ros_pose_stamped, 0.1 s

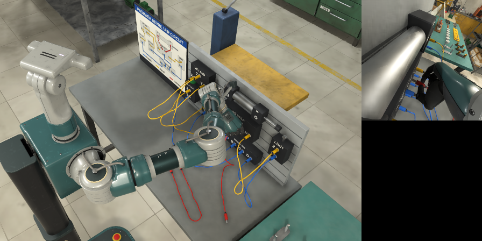R 674 -123 193, 32 7 -95, 0 -100 -7, 0, tips 19 36 106, 19 56 108, 7 45 63, -11 43 55, -22 42 50. Base. Camera -71 -716 1277, 41 53 -74, 79 -61 0
pose: {position: {x: 0.6742, y: -0.1226, z: 0.1929}, orientation: {x: -0.986, y: 0.008, z: -0.161, w: 0.035}}
gripper: {position: 0.0000}
thumb: {thumb_x: 0.0186, thumb_y: 0.0358, thumb_z: 0.1063}
index: {index_x: 0.0192, index_y: 0.0561, index_z: 0.1078}
middle: {middle_x: 0.0068, middle_y: 0.0449, middle_z: 0.0627}
ring: {ring_x: -0.0106, ring_y: 0.0431, ring_z: 0.0553}
little: {little_x: -0.0220, little_y: 0.0422, little_z: 0.0505}
base: {forward: 0.0000, left: 0.0000, turn_left: 0.000}

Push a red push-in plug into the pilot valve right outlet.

pose: {position: {x: 0.6726, y: -0.1240, z: 0.1902}, orientation: {x: -0.986, y: 0.008, z: -0.160, w: 0.035}}
thumb: {thumb_x: 0.0196, thumb_y: 0.0437, thumb_z: 0.1033}
index: {index_x: 0.0207, index_y: 0.0461, index_z: 0.1008}
middle: {middle_x: 0.0068, middle_y: 0.0448, middle_z: 0.0628}
ring: {ring_x: -0.0107, ring_y: 0.0431, ring_z: 0.0552}
little: {little_x: -0.0215, little_y: 0.0417, little_z: 0.0504}
